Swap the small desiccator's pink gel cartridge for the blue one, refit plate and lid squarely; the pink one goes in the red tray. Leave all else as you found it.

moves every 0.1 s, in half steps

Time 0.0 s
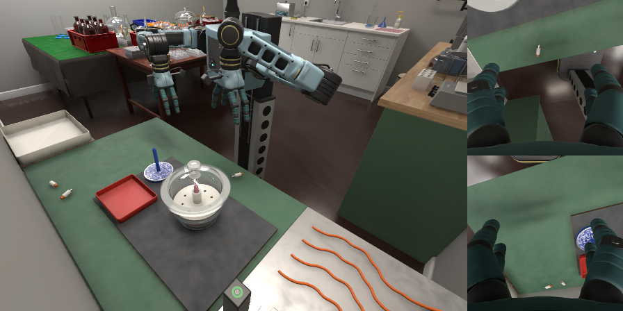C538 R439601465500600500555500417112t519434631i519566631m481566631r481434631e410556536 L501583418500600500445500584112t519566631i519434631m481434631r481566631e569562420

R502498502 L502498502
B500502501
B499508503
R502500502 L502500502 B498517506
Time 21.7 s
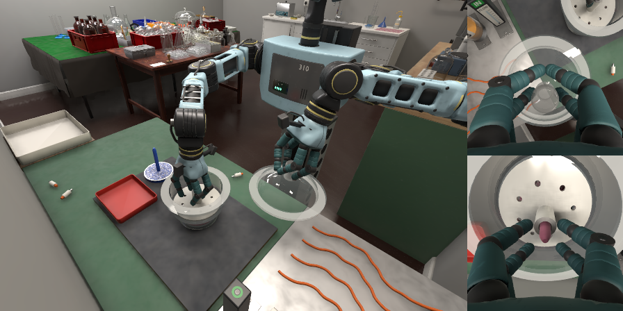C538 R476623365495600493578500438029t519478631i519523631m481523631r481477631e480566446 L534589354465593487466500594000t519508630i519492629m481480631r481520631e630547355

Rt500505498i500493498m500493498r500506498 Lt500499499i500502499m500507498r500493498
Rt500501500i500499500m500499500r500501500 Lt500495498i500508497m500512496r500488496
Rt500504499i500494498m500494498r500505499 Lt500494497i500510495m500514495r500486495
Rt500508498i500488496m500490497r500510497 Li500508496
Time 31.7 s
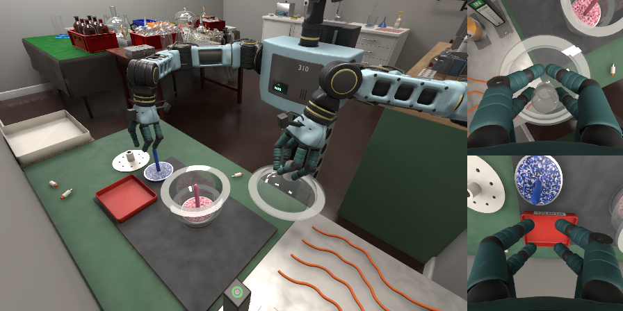C538 R434608406487598485578501438025t519479631i519520631m481520631r481480631e454562490 L534589354465593487466500594000t519508630i519492629m481480631r481521631e630547355

R617498410491500507500e514494431 Lt500494497i500510496m500514495r500485495
R617500412491500507500 Li500508496m500514495r500486495
R617500412491500505500 Lt500502501i500497501m500503499r500497499
R617500412489500506500
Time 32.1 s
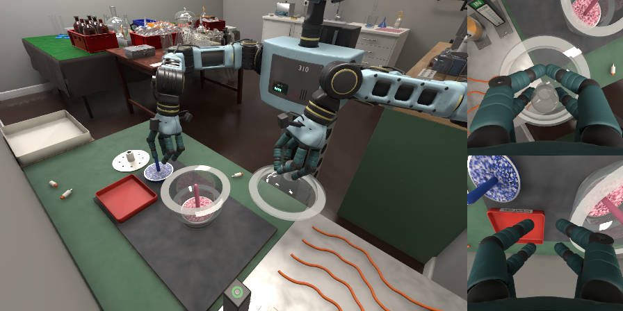C538 R455608389483597480578501438026t519479631i519521631m481521631r481479631e456561478 L534589354465593487466500594000t519507629i519493629m481480631r481520631e630547355

R617498412489500506500
R614500414489500506500 Lt500499499i500501499m500507498r500493498
R609498419491498505500 Lt500495498i500508497m500513496r500487496
R593500433493498505500 Lt500494497i500510496m500515495r500485495
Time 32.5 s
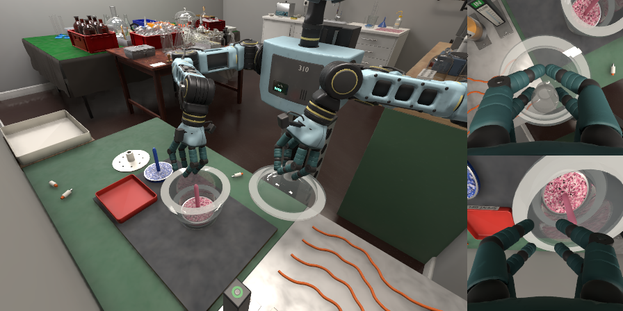C538 R473609375480595475578500438026t519479631i519521631m481521631r481479631e463562465 L534589354465593487466500594000t519507629i519494629m481480631r481520631e630547355

R570498449493500503500e538494444 Li500508496r500486495
R544498469 Lt500502501i500497501m500503499r500497499
R523498486496500501500
hold
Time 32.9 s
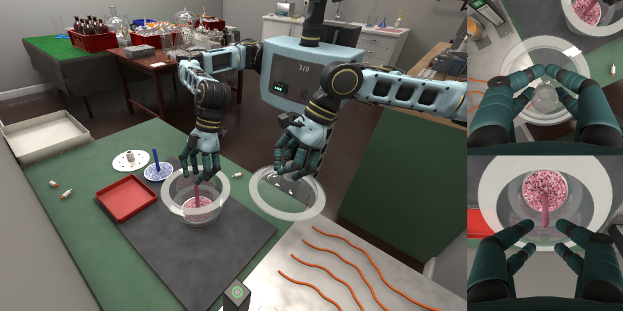C538 R480609370479594474578500437026t519479631i519521631m481521631r481479631e468561457 L534589354465593487466500594000t519508630i519492629m481479631r481521631e630547355

Lt500499499i500502499m500507497r500493497
Lt500495497i500508496m500513495r500487495
Lt500494497i500510495m500515494r500485494
Li500508496m500514495r500486495
Lt500502501i500497501m500503499r500497499
hold
R497498506 Lt500502501
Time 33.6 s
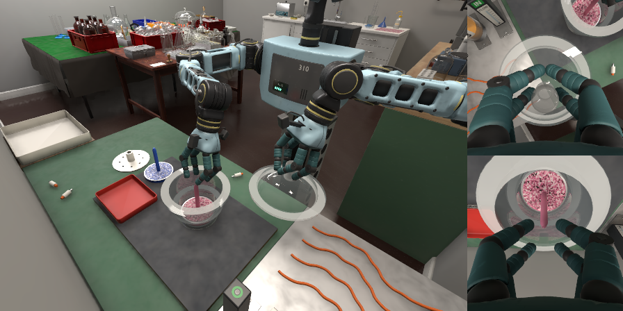C538 R480609369479594473578500438026t519479631i519521631m481521631r481479631e468561457 L534589354465593487466500594000t519508629i519492629m481480631r481520631e630547355

Lt500499500i500502500m500507498r500493498
Lt500495498i500508497m500513496r500487496
Lt500494497i500510496m500515495r500486495
Li500508496m500514495r500486495
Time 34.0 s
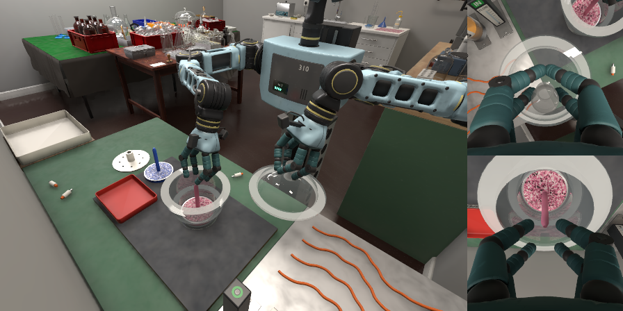C538 R480609370479594473578500438026t519479631i519521631m481521631r481479631e467561458 L534589354465593487466500594000t519506629i519494628m481481631r481520631e630547355

Lt500502501i500497501m500503499r500497499
hold
hold
R501500504498500502500 Lt500498500i500502500m500507498r500493498
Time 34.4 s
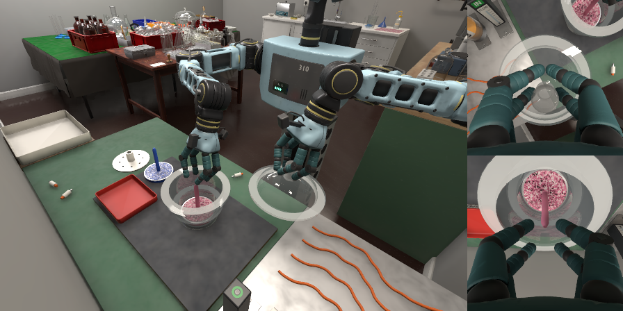C538 R480609370479594473578500438026t519479631i519521631m481521631r481479631e467561458 L534589354465593487466500594000t519508630i519492629m481480631r481521631e630547355

R503500507 Lt500495498i500508497m500513496r500487496
R503500507495500503500 Lt500494497i500509496m500515495r500485495
R503498507495500503500 Li500508496m500514495r500486495
Lt500502501i500498501m500503499r500497499
